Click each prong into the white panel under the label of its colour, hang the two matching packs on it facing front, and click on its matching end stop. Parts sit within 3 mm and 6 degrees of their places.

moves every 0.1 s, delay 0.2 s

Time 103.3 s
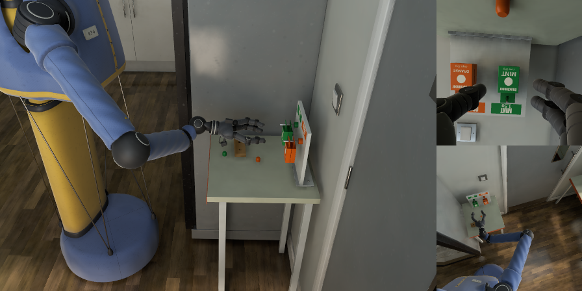C534 R549724607599515499501500600082t500447679i515551680m485551680e435673508

Rt500485496
hold
hold
hold
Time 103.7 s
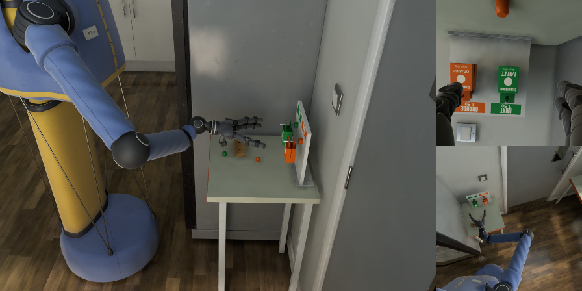C534 R549724607599515499501500600152t500412678i515589679m485589679e435673508

R485503502498499509500t500505500i500496500m500496500
R472507504496498517500t500512500i500488500m500488500
R469506504496498518500t500512500i500488500m500488500e491477474
R474506504496498516500t500510500i500489500m500489500e495474477
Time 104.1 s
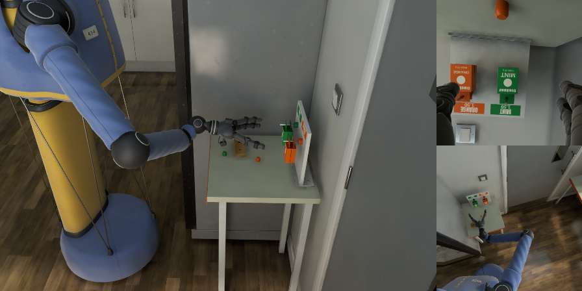C534 R547725608598519499500501600152t500409677i515589678m485589678e435672507

R477506504497497515500t500507500i500489500m500489500e491478478
R478505504497497514500t500506500i500489500m500489500e484486478
R479504503497498513500t500505500i500489500m500489500e478500481
R483503503498498511500t500506500i500489500m500489500e472513485
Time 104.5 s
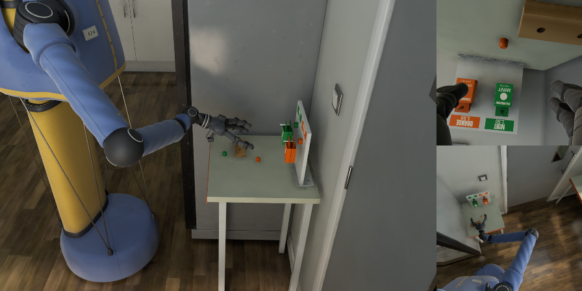C534 R535729609591541500497507600128t500424677i515574679m485574679e433663498

R484503503499498511500t500507500i500489500m500489500e468524490
R484503503499498510500t500508500i500489500m500489500e467531495
R484504502498498510500t500509500i500489500m500489500e469537502
R485505503498497510500t500509500i500489499m500489499e472541508
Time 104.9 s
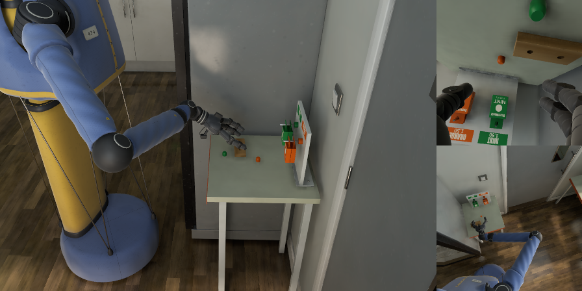C534 R528732610583556501493509599107t500431677i515560678m485560678e424666493

R486504503498497510500t500509499i500488493m500488493e478541514
R486504503498498509500t500509499i500488488m500488488e482541520
R486504502498498509500t500509500i500487484m500487484e492533523
R485505502498498510500t500511496i500489488m500489488e505522522
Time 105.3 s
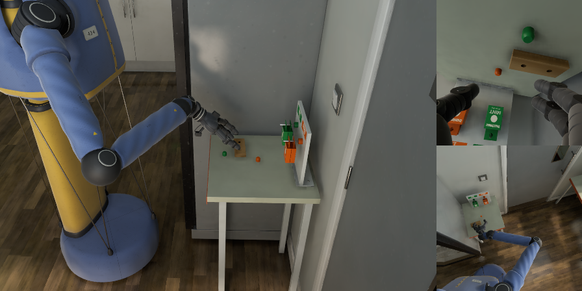C534 R521734610575566503488510599082t500441677i515546677m485546677e414681496

R486505502498498510500t500512490i500490493m500490493e516510520
R483506504498497512500t500512486i500491498m500491498e528496517
R479507504497496515500t500512486i500494499m500494499e540479512
R478507503497497515500t500510491i500495500m500495500e542468506
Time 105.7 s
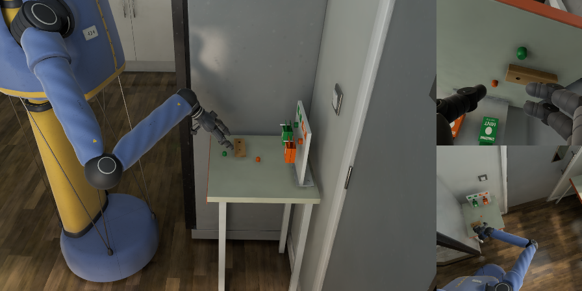C534 R515736610566575504484509598054t500455673i515531661m485531661e413691504

R486504502497498511500t500508496i500497500m500497500e529475503
Rt500506499e514488502
R498500502499500502500t500505500
hold
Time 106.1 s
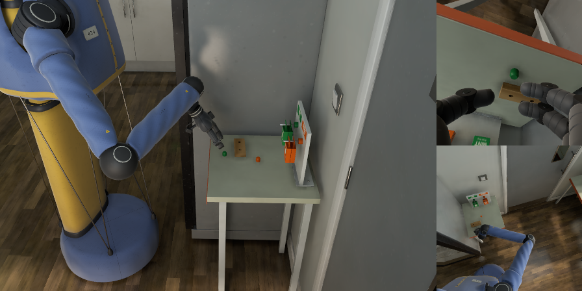C534 R507739611552585504478508597033t500469659i515524660m485524660e426682507

Rt500504499i500499499m500499499
R500498502t500503500i500499500m500499500
Rt500501500i500498500m500498500
R501500502500500503500t500499500i500500501m500500501e511486498
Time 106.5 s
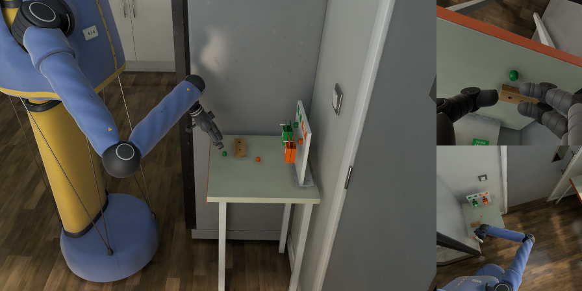C534 R507739611551586504478509597027t500474658i515523660m485523660e427681507

R503502502499500508500t500500501e527467498
R505503502499500512500t500501500i500501500m500501500e535457501
R507504503499500515500t500501500e537455505
R508507503498500518500e540454512
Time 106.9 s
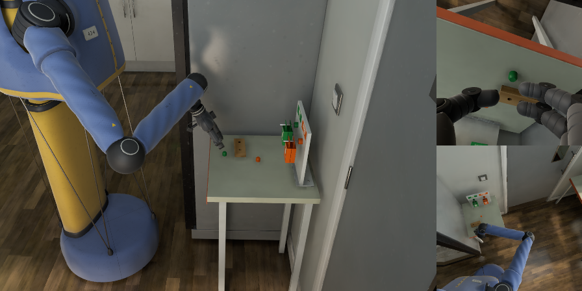C534 R507740612546589504477508597025t500475658i515522660m485522660e433675507

R509508503498500522500e543451519
R510510503498501524500e542455526
R511513503498501524500e539460530
R507520503499500516500e529469525
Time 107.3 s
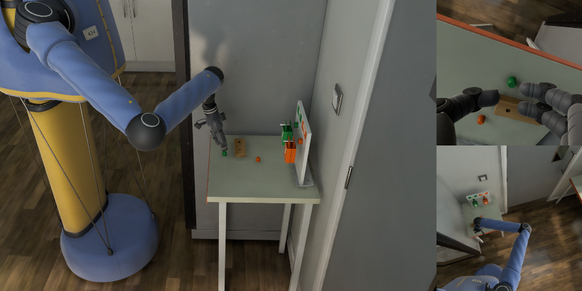C534 R510744612523597501476504597025t500475659i515523660m485523660e450655513

R503524502499500507500e517478515
R499520500500500502500e509487508
R499513500e504493503
R499506500e502498502
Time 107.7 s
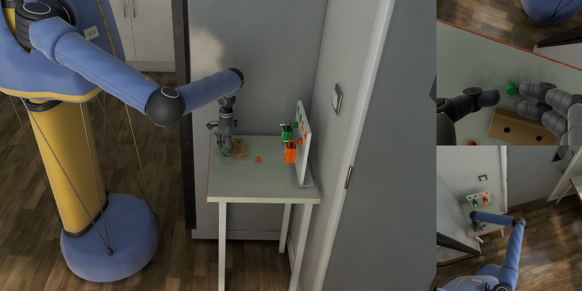C534 R513753613500600499476501597025t500475659i515523660m485523660e463641523

hold
hold
hold
R499499502e501497500
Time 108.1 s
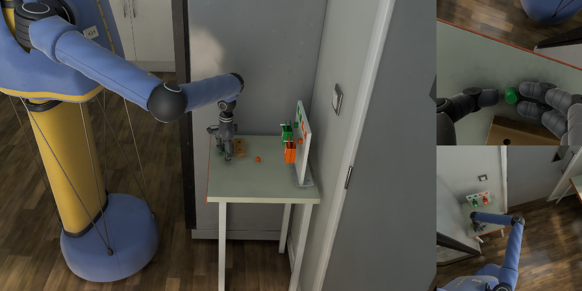C534 R513756613499600499476501597025t500475659i515523660m485523660e464639524

R498499502t500504500i500496500m500496500e503492501
Rt500505500i500495500m500495500
Ri500495500m500495500
Rt500503500i500495500m500495500
Rt500503500i500495500m500495500
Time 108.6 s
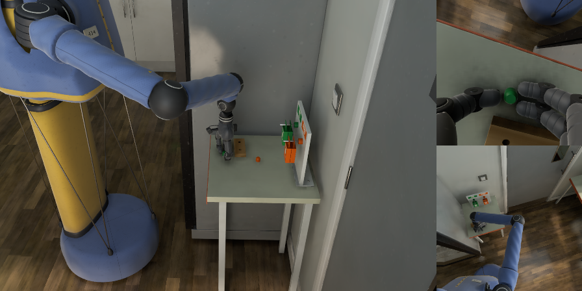C534 R513756613499600499476501597020t500478659i515520660m485520660e465637524

Rt500503500i500495500m500495500
Rt500504500i500495500m500495500
Rt500498500i500500499m500495500
Rt500500499i500499499m500500499
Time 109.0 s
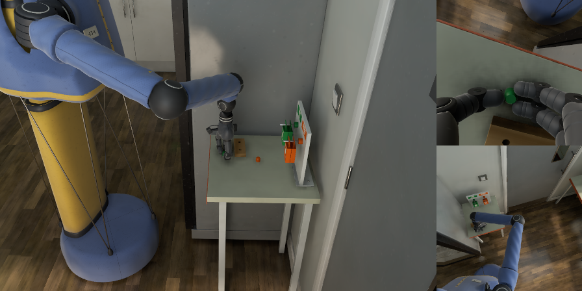C534 R513756613499600499476500597011t500482659i515515660m485515660e465637524

Rt500504497i500496498m500497498
Rt500510495i500492497m500495497
Ri500493497
Ri500493496m500494497
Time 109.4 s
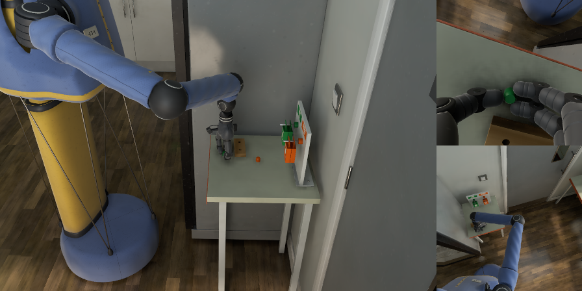C534 R513756613499600499476500597009t500482658i515514660m485512660e465637524

Ri500492497
hold
hold
R501483500500501499500e502485497
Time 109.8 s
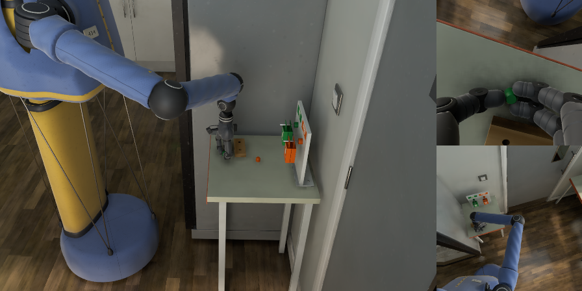C534 R513756613499600499476500597006t500484658i515514660m485511659e465637524

R503468500500501496500e501474491
R509459499501502488500t500508496i500492495e495472482
R515460498501503480500e488479474
R521462498502503475500i500491495m500494497
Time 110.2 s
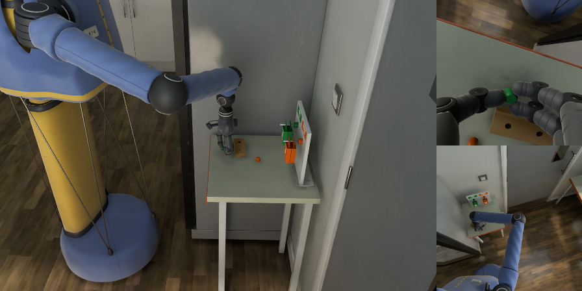C534 R514748613504600500477501597006t500484658i515513660m485511659e465631522

R522468498503503474500t500509496
R523471498503503473500t500510495i500490495m500493497
R523473498503503472500t500511494i500489494m500492496
R522475499504503472500m500492496e475511473
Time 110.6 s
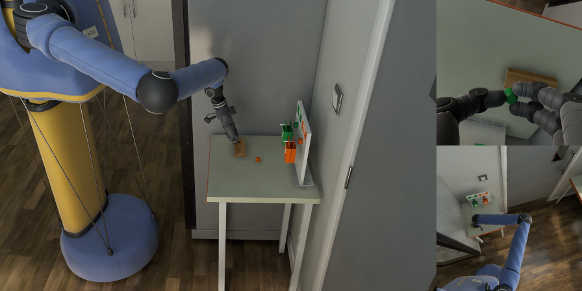C534 R524733612539592502483505598005t500484658i515513660m485511659e460624512

R521477499504502473500i500488494e468524470
R517482499503501477500e466531472
R512488499502501483500e471527476
R510489500502501486500e477517481
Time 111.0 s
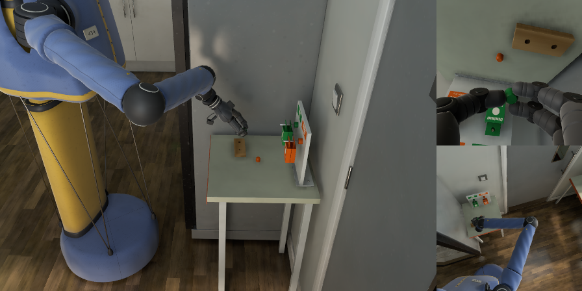C534 R535722611570571504489506599005t500484658i515513660m485510659e451628502

R510490500502500487500e485502486
R510491501502500487500e496487491
R510490500502500487500e504478497
R510491500502500487500e512475505
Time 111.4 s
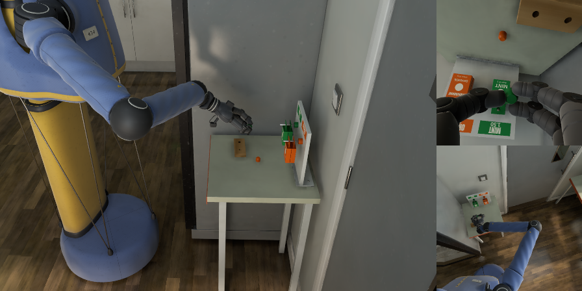C534 R540717610582557504492505600005t500484658i515513660m485510659e443636495

R510491498502500487500e517477511
R510491498502500488500e516485513
R511490499502500487500e515496516
R512490499501500486500e514508518
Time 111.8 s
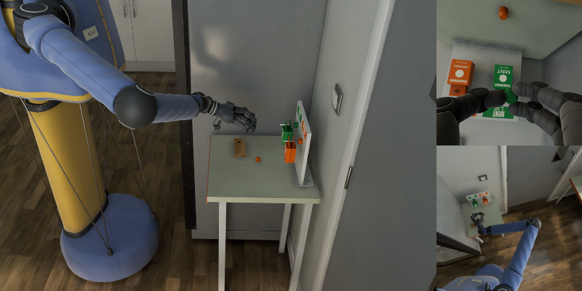C534 R544713609591542505493503600005t500484658i515513660m485510659e447627497

R512490499501500486500e512517518
R512490499502500485500e508525516
R514488500502500483500e501540514
R518485500502499479500e492556512
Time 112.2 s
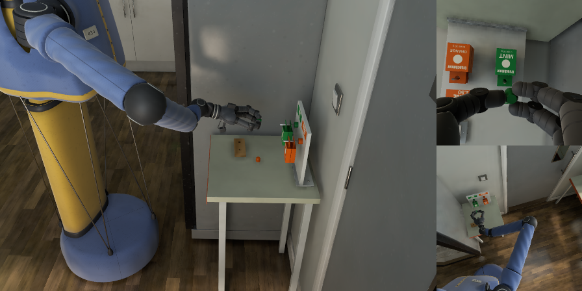C534 R549708608597525507493501600005t500484658i515513660m485510659e452629503

R516486499502500481500e489551509
R507493499501500489500e493530506
hold
hold
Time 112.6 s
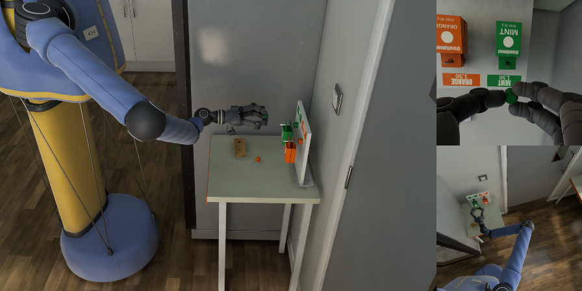C534 R556703607600502508492500600005t500484658i515513660m485510659e450645507

hold
hold
R506511502500501500500e491519499
R513521501e489528502
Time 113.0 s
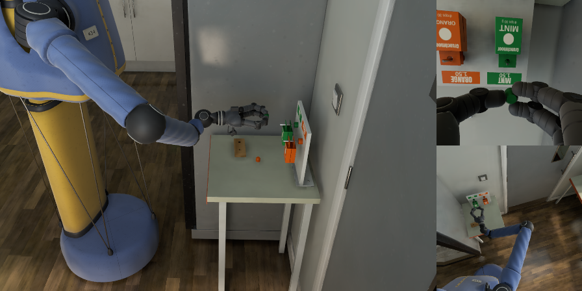C534 R556703607600500508492500600005t500484658i515513660m485510659e450648508

R518524500i500488492m500493497e496520507
R522516501499501500500
R521509502499501501500
R516503501
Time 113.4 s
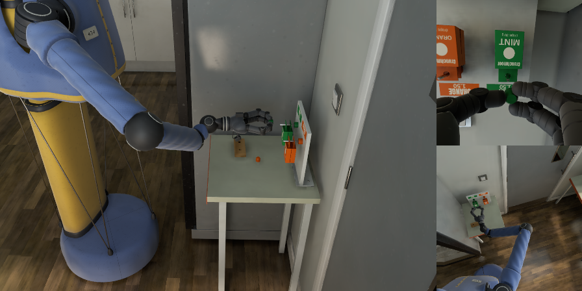C534 R562711607600499507493500600005t500484658i515513660m485510659e447656509

R511498501
R507498501t500510495i500489493m500494497
R504498501t500507497i500491495m500495499
Rt500509496i500489494m500495498
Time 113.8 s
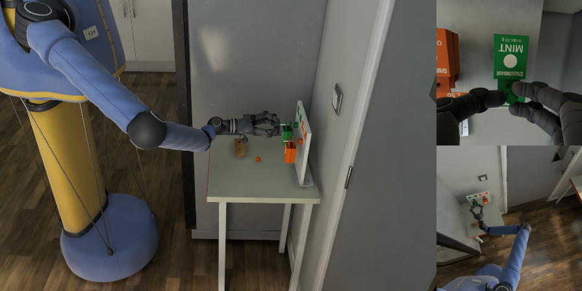C534 R569712607600500506494500600005t500484658i515513660m485510659e449657512

Ri500488493m500495498
Rt500510495i500486492m500496498
hold
Rt500510496i500487493
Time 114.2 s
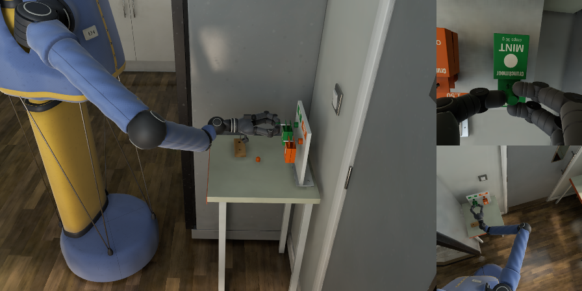C534 R569712607600500506494500600004t500485657i515514660m485508659e449657512

hold
R500499501
hold
Ri500486491
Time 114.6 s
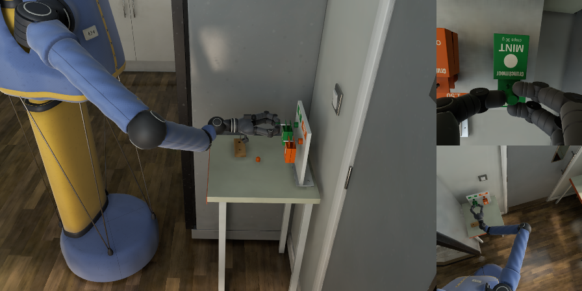C534 R569712607600501506494500600004t500485657i515514660m485508658e449657512

R499499503
R499498503
R498498503
R498497502
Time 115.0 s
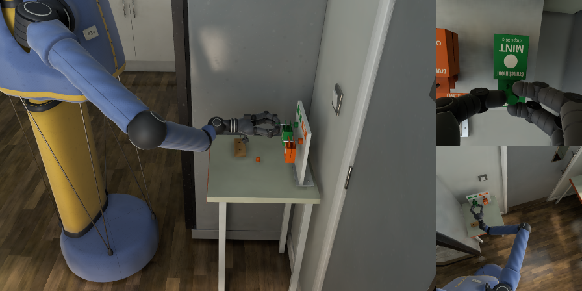C534 R569712607600501506494500600003t500485658i515514660m485508659e449657512

R499497503t500508496m500497499
Rt500507497i500487492m500498500
R501498502t500508496m500498499
R502498503t500509495i500486491m500497498
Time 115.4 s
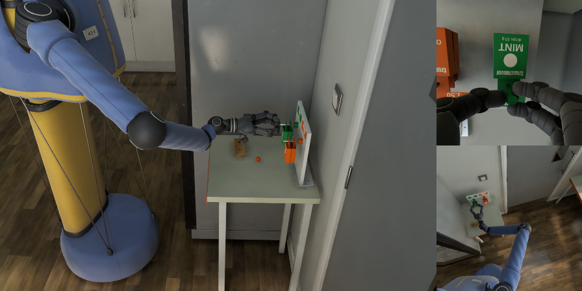C534 R569712607600501506494500600004t500485658i515514660m485508659e449657512

R502498502t500510495i500485491
R502498502
R503498502
hold
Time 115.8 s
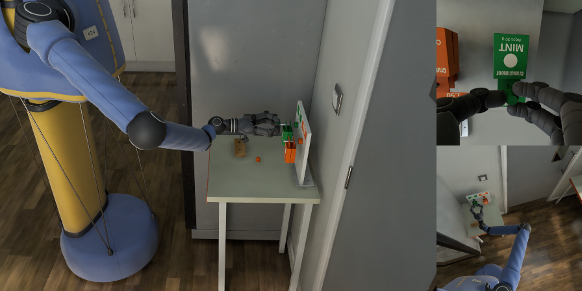C534 R569712607600501506494500600004t500485658i515514660m485508659e449657512

hold
R501497501
hold
R501498501
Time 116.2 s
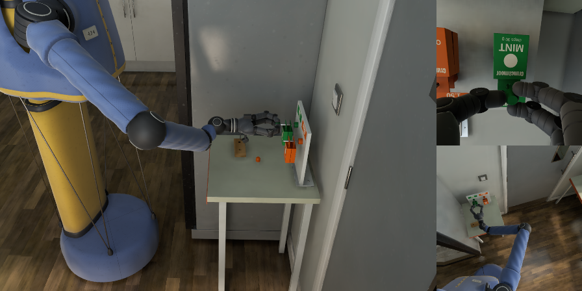C534 R569712607600501506494500600004t500485658i515514660m485508659e449657512

R499498500
R500499500
R499499501t500508497i500487492m500498500
R498501502t500507497i500488492m500499500
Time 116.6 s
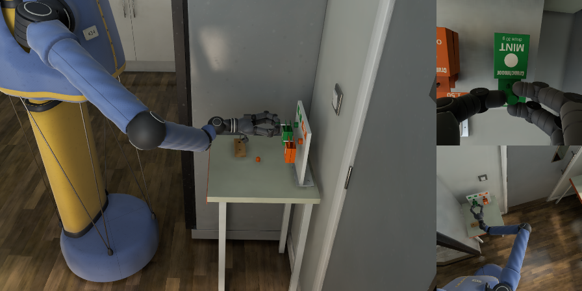C534 R569712606600501506494500600004t500485658i515514660m485508659e449657512

R499501502t500506498
R501500501i500487492
R502499501m500499500
R502498501t500507497i500486491
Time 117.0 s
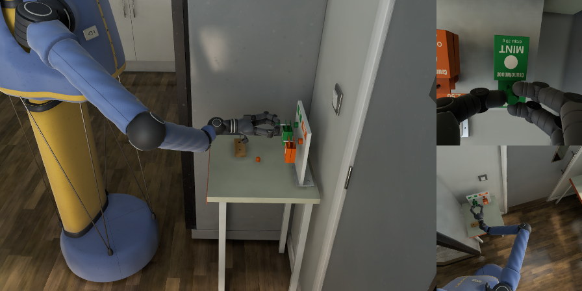C534 R569713607600501506494500600004t500485658i515514660m485508659e449658512

Rt500508496m500498499
R501498501t500509496i500485490m500496498
R500498502
R500498503m500497498
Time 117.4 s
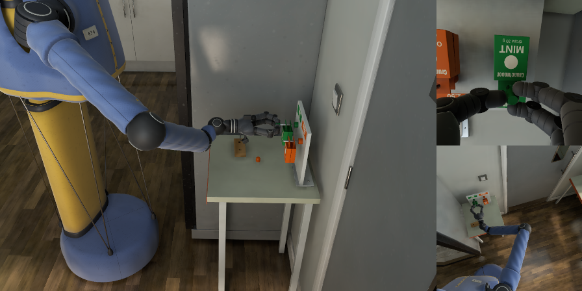C534 R569713607600501506494500600004t500485658i515514660m485508659e448658512

R499498503
R499497504
R500498504
R501498503t500508496m500498499
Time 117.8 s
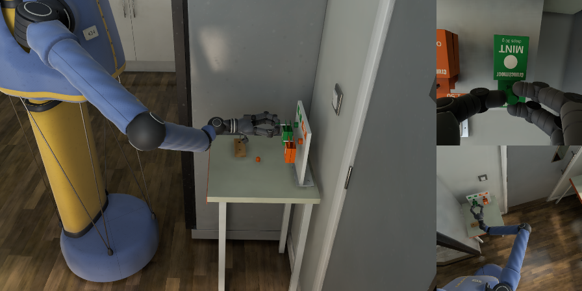C534 R569713607600501506494500600003t500485658i515514660m485508659e448658512

R502498503t500509496
hold
R502498502
R503498502
hold
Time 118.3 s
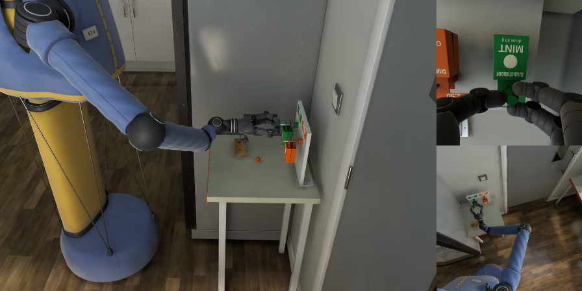C534 R569713607600501506494500600003t500485658i515514660m485508659e448658512

hold
R502497504
R501496504
R501497502
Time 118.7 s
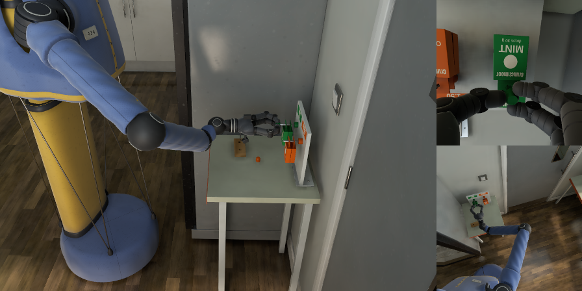C534 R569713607600501506494500600003t500485658i515514660m485508659e448658512

R502498501
hold
R503498502
hold
